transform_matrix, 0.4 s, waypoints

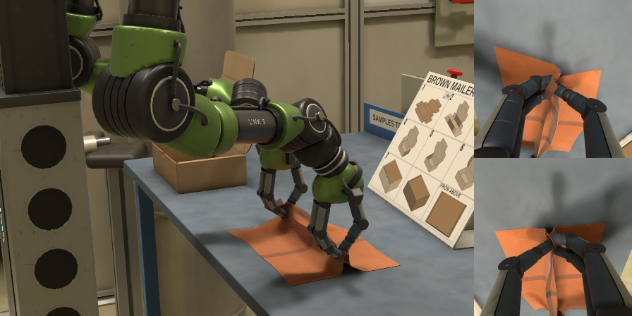R 357 -115 45, 0 0 -100, -100 2 0, 0, tips 0 -9 143, 12 8 144, -12 8 144. L 369 133 42, 0 0 -100, 100 7 0, 0, tips 0 6 142, 12 -6 144, -12 -6 145. Base. Camera -264 -1239 536, 35 90 -25, 93 -37 -4
right matrix: -0.019 -1.000 0.001 0.357 -1.000 0.019 0.001 -0.115 -0.001 -0.001 -1.000 0.045; gripper: 0.000; thumb: 0.000 -0.009 0.143; index: 0.012 0.008 0.144; middle: -0.012 0.008 0.144
left matrix: -0.067 0.998 -0.004 0.369 0.998 0.067 -0.001 0.133 -0.001 -0.004 -1.000 0.042; gripper: 0.000; thumb: 0.000 0.006 0.142; index: 0.012 -0.006 0.144; middle: -0.012 -0.006 0.145
base: 0.000 0.000 0.000

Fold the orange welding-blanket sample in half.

right matrix: -0.020 -1.000 0.002 0.352 -1.000 0.020 0.002 -0.115 -0.002 -0.002 -1.000 0.080; thumb: 0.000 0.005 0.136; index: 0.012 -0.003 0.139; middle: -0.012 -0.003 0.140
left matrix: 0.009 1.000 -0.002 0.354 1.000 -0.009 0.000 0.136 0.000 -0.002 -1.000 0.079; thumb: 0.000 -0.005 0.136; index: 0.012 0.004 0.140; middle: -0.012 0.005 0.140
